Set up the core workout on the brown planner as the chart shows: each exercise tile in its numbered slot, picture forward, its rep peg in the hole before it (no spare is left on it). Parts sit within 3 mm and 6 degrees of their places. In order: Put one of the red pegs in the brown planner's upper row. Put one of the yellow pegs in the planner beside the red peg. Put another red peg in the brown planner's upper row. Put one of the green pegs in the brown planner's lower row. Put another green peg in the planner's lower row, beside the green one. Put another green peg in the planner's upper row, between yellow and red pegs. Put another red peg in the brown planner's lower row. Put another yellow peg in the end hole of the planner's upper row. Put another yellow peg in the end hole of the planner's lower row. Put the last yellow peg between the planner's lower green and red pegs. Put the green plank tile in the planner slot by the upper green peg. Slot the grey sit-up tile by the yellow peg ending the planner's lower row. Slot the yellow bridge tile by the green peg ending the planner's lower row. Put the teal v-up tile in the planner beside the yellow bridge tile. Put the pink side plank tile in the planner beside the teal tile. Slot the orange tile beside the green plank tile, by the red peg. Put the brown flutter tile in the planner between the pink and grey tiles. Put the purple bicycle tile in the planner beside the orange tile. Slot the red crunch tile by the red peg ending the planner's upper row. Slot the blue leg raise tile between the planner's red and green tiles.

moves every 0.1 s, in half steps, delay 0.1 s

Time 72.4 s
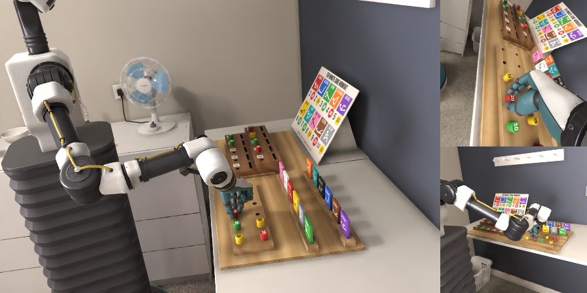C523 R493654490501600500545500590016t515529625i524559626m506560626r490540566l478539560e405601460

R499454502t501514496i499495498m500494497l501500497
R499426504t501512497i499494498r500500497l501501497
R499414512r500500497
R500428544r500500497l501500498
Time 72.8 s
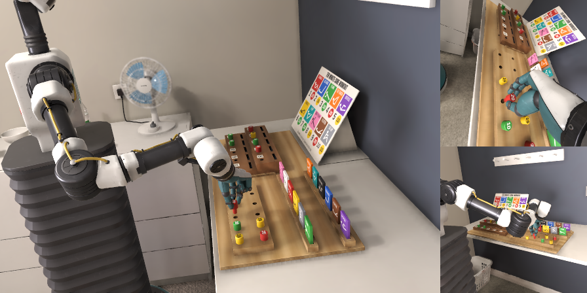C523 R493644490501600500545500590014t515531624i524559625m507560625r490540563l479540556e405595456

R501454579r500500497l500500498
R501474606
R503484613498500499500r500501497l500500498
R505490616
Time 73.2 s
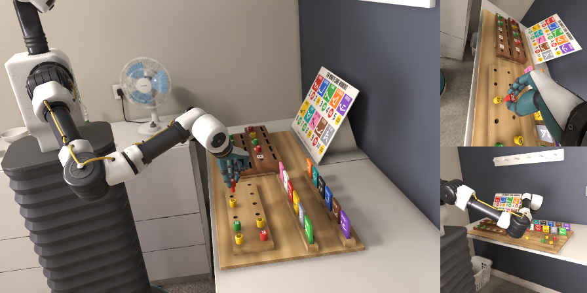C523 R493636506501600500545500590014t515531624i524559625m507560625r490540560l479540554e408599460

R503494615r500501498l500501498
R501494615499500498500
R501496615
R503496615r500501499l500501499
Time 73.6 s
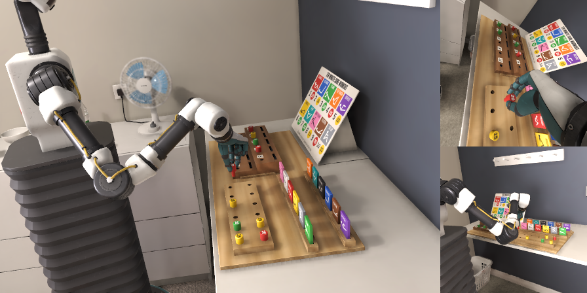C523 R494635528502600499545500589014t515531624i524559625m507560625r490541557l478541552e415616483

R503498615
R501498615
R501500615499500498500r499501499
R501502613
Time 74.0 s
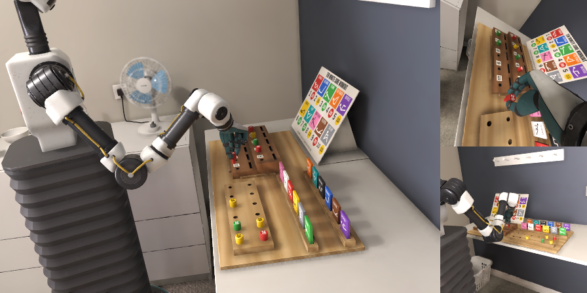C523 R496635551502600499545500589014t515531624i524559625m507560625r490542557l478542551e418624513

R501506615
R500514610499500498500
R499522606
R499530579
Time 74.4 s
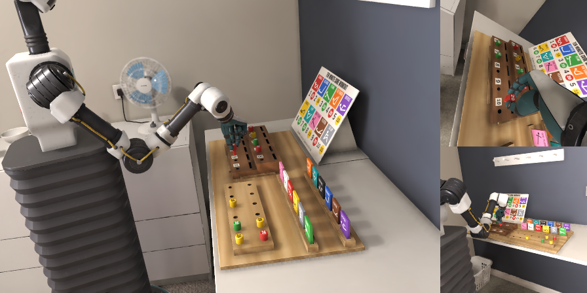C523 R496638574503600498545501589014t515531624i524559625m507560625r489542556l478542551e417623539

R499534548498500499500
R499528518
R498520506
R498510501501500498500
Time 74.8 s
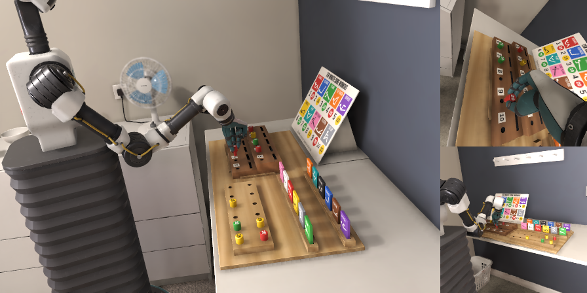C523 R497644583503600497545502589014t515531624i524559625m507560625r489542556l478542551e414621548

R496506501
hold
hold
hold
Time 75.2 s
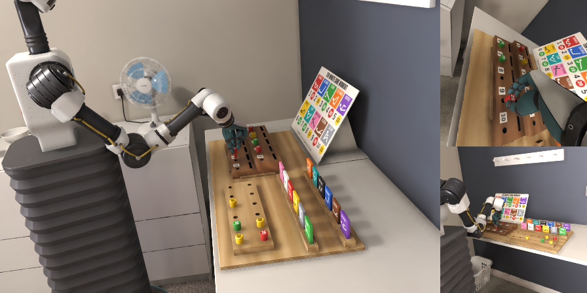C523 R497646583503600497545501590014t515531624i524559625m507560625r489542556l478542551e413622548

R500498500503500503500
R500500500505500505500
R499504498
R498508501
R496512501
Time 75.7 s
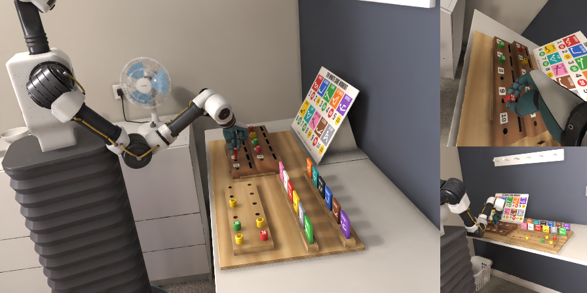C523 R497646583501600499544500590014t515531624i524559625m507560625r489542556l478542551e415622547

R497514503
R498510501
hold
hold
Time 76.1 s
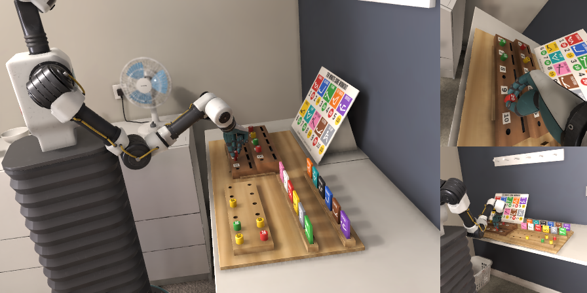C523 R497650583501600499545500590014t515531624i524559625m507560625r489542556l478542551e414622546

R498496501
hold
R498502501
R498510501
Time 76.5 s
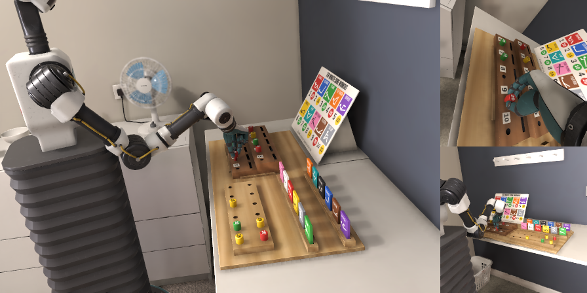C523 R497650583501600499545500590014t515531624i524559625m507560625r489542556l478542551e414622546

R498514501t500506499i499497499m500497499
R498510501t500501500i500500501m500500501
R498504501t500498500i500502500m500502500
Rt500496500i500504500m500504500
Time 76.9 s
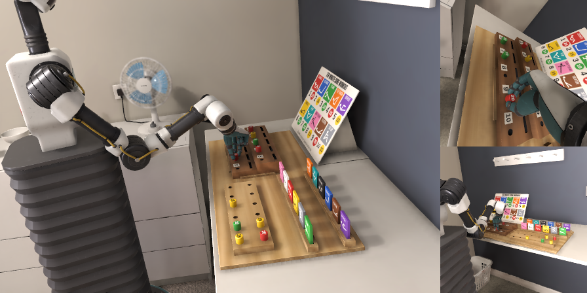C523 R497652583501600499545500590015t515530625i524560626m507561626r489542556l478542551e413623546

R498486501t500492499i500510499m500508499r500499502l500499501
R498464501r501497503l500500503
R500440485t500497500i500505500r500498506l500499504
R504428457r500499504
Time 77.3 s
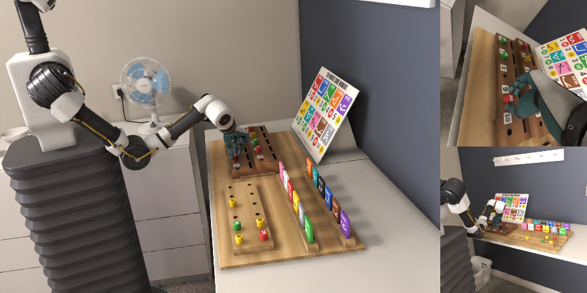C523 R497650583501600499545500590030t515524624i524568625m507568625r490541558l478541552e414623546

R507434425t500501500r500500503l501497504
R509456401t500501500r500500502l501498503
R513474387r500500502l501499503
R514488383r500500502
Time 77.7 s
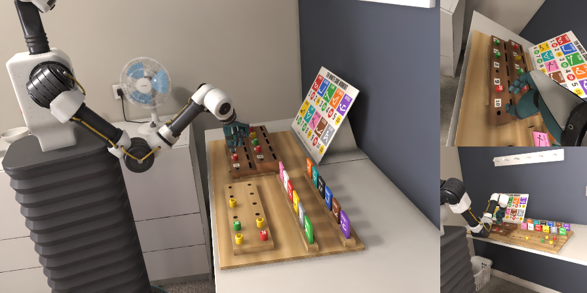C523 R498638569501600499545500589031t515524624i524569626m507569625r490540562l478539557e419622536

R514492385r500500502l500500502
R512496383r500500502
R512496385
R512498383502500501500
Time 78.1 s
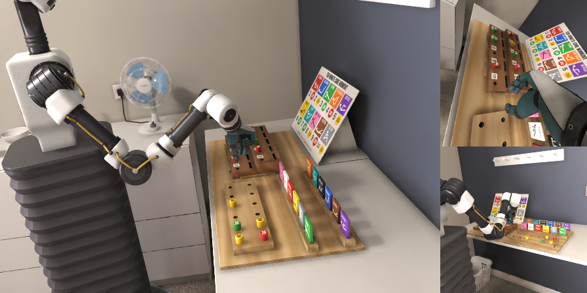C523 R502637545501600499545500590031t515524624i524569626m507569625r490540565l478539560e422621511

R514498383
R512498383
R514496383
R512498385
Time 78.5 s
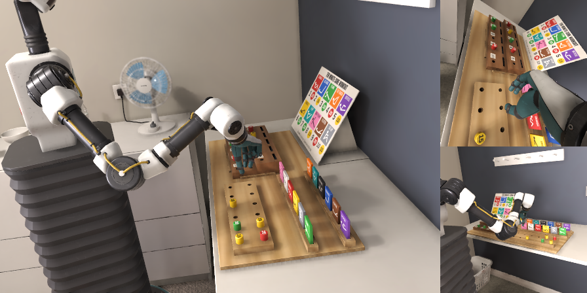C523 R505637521501600500544500590031t515524624i524569626m507569625r490540566l478539560e421613488

R514500383
R512502383
R514508385
R514516385
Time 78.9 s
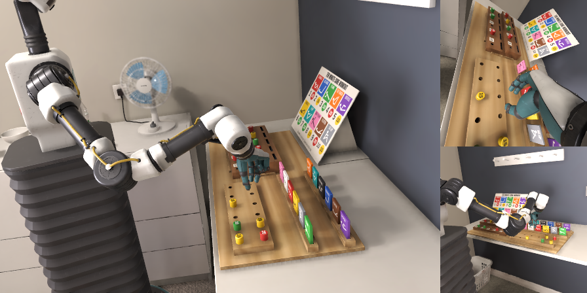C523 R508638497501600500544500590031t515524624i524569626m507569625r490540566l478539560e421603474

R511524403
R507534431
R502536463
R499528487
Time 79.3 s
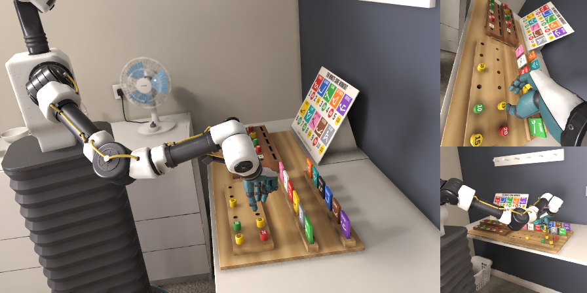C523 R510643477501600501545499590031t515524624i524569626m507569625r490540566l478539560e424597472

R498514499
R497506503
hold
hold
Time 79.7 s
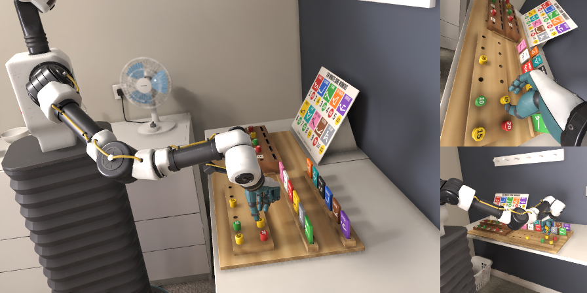C523 R511648475501600500544500590031t515524624i524569626m507569625r490540566l478539560e425598473

hold
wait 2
R495496503
hold
hold
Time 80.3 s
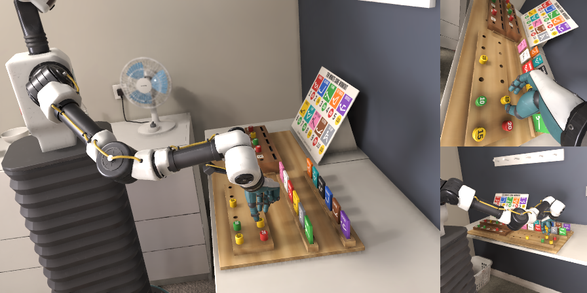C523 R510648476501600500544500590031t515524624i524569626m507569625r490540566l478539560e425598473

hold
R494510500499500502500
R494524500t500505500i500494500m500495500
R495528503
R498520501t500505500i500494500m500495500
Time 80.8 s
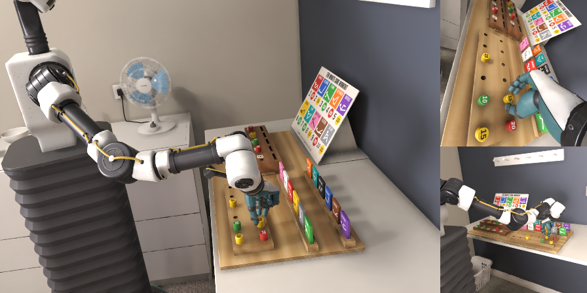C523 R510652475500600500544500590026t515526624i524566626m507567625r490540566l478539560e426599474

R496508501t500505500i500494500m500495500
R495500503i500494500m500495500
Rt499504500i500494500m500495500
Rt500502499i500498499m500499499
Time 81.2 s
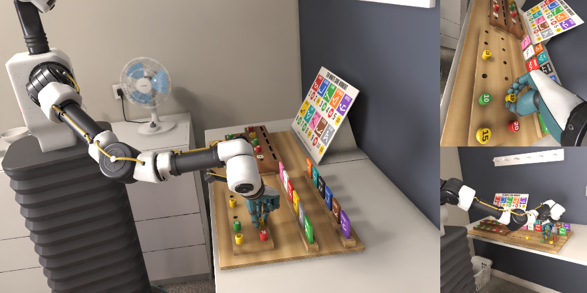C523 R510654475500600500544500590016t515530625i524560626m507562626r490540566l478539560e426599475

Rt500507498i499497499m499498499r500500499l501500499
R498494501t501512496i499496498m499497498r500500497l501500497
R498474501t501513496i499495498m499495498
R498448501i499494498m500494498r500500497l501501497
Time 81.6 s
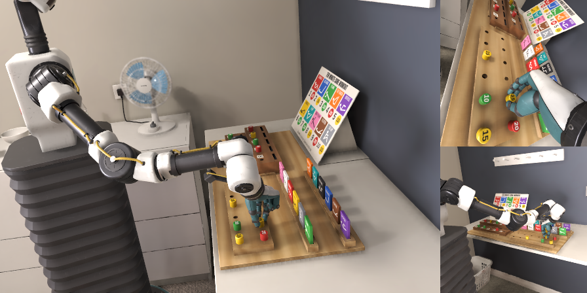C523 R510654475500600500544500590014t515532624i524559626m506562625r490540564l479539558e426599475

R496420505t501511497r500500497l501501497
R497410518
R502422552r500500497l500500498
R506448589r500501497l500500498
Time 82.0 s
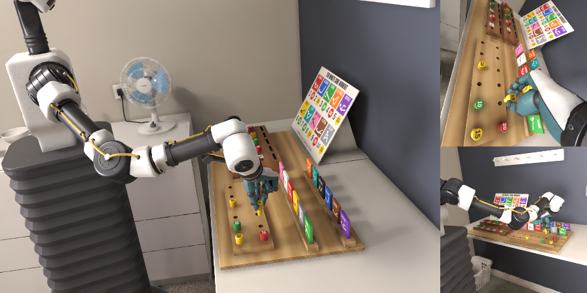C523 R510639477500600500545500590013t515532624i524559626m506561625r490540561l479540555e424596471

R509472615500500500500
R509482621r500501498l500501498
R511488624501500498500
R509490621
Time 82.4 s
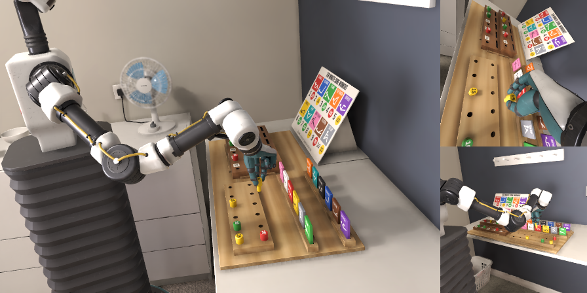C523 R512634500500600499545500590013t515532624i524559626m506561625r490541558l479540552e426602478

R510494619i498494498r500501499l500501499
R510496619499500498500
R509496623
R509496623r499501499
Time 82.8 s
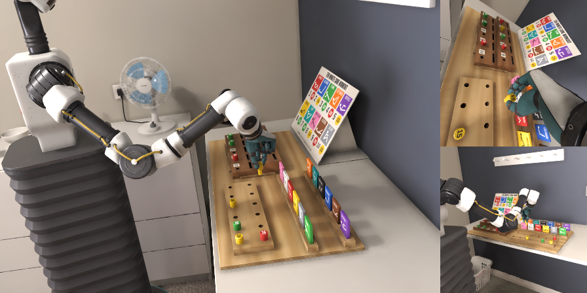C523 R515633524501600499545500590013t515532624i523559626m506561625r490542557l478541551e431608496

R509498621
R510500619498500499500
R510502619
R509506617499500498500
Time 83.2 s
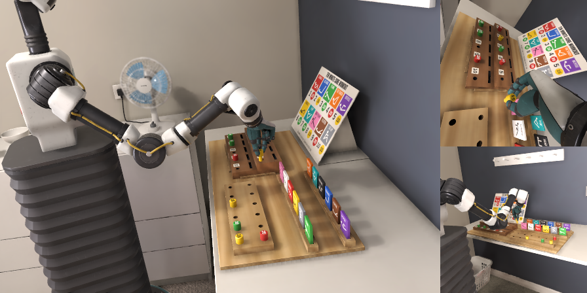C523 R518634548501600499545501589013t515532624i523559626m506561625r490542556l478542551e434610517

R504514595
R504520568
R501520534
R499516510
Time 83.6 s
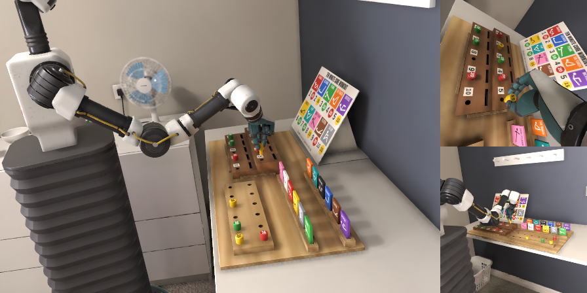C523 R520637566502600498545501590013t515532624i523559626m506561625r490542556l478542551e435608533

R498512501
R498506501
hold
hold
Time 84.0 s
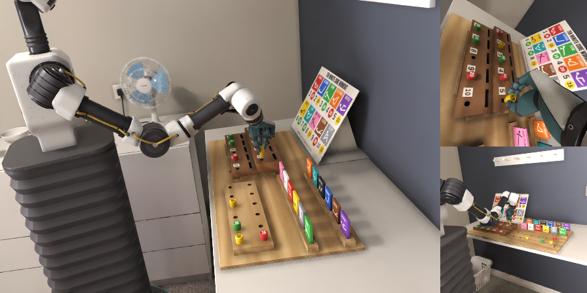C523 R520640566502600498545501589013t515532624i523559626m506561625r490542556l478542551e434609534

hold
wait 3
R496496499
hold
R498496499
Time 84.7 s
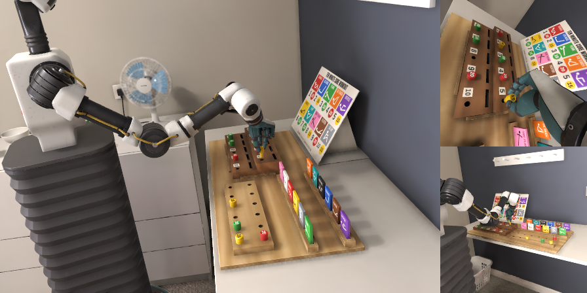C523 R520640566502600498545501589013t515532624i523559626m506561625r490542556l478542551e434609534

hold
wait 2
R498502501501498502500
R498508501503498503500
R498516501
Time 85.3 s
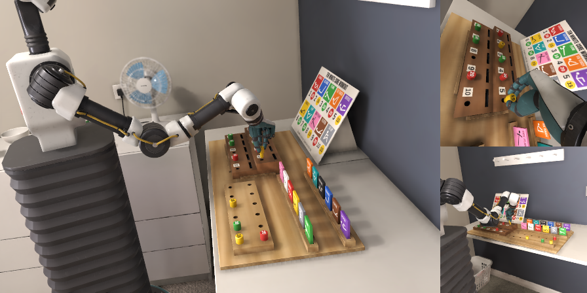C523 R520640566501600499544501590013t515532624i523559626m506561625r490542556l478542551e434608534

R498518501
R496512501
hold
Rt501510497m500493497r500501500
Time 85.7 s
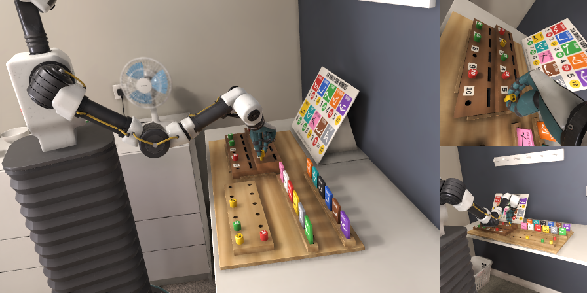C523 R520644566500600500544500590013t515532624i523559626m506561625r490542556l478542551e434609534

hold
hold
R498506501
R498514501t500508498i500495499m500495498
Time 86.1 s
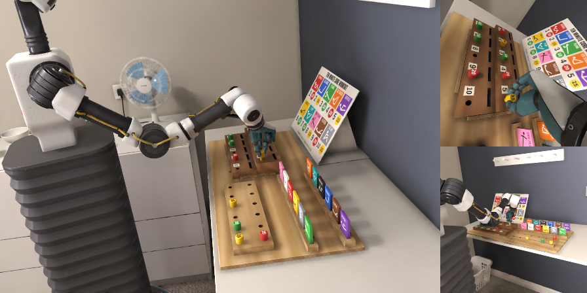C523 R520644566501600500544500590014t515532624i523559626m507561625r490543556l478542551e434609534

R498514501t500503499i500498499m500498499
R498506501t500499500i500501500m500501500
Rt500497500i499504500m500503500
R498494501t500495500i500506500m500505500
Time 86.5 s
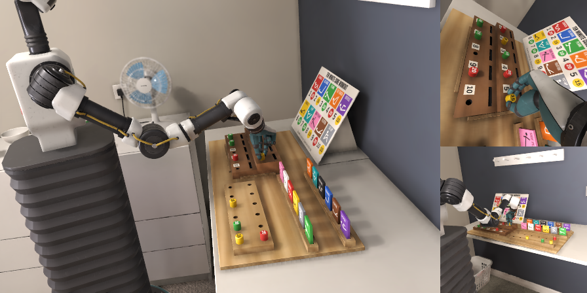C523 R520647566501600500544500590015t515531624i524559625m507562625r490543556l478542551e434609533

R498474501t500492500i500511500m500508500r500498503l500499501
R497454497t500496500i500507500m500506500r500497504l501498505
R491446474m500503500r500498506l500499504
R482456445l500499503
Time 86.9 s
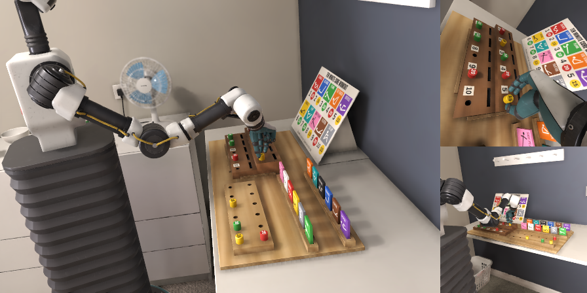C523 R520643566501600500544500590031t515524624i524569626m507569625r490541558l478540553e434609533

R477472411l500500502
R472486392r500500502
R471492382r500500502l501500502
R470494384r500500502
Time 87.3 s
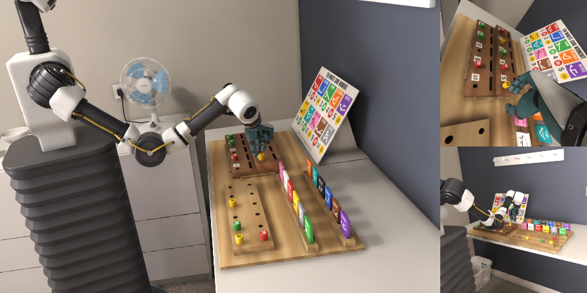C523 R516637550501600500544500590031t515524624i523570626m507570625r490540563l478540557e432612520

R470496384r500500502l500500502
R470496384r500500502l500500502
R470496384
R470496384
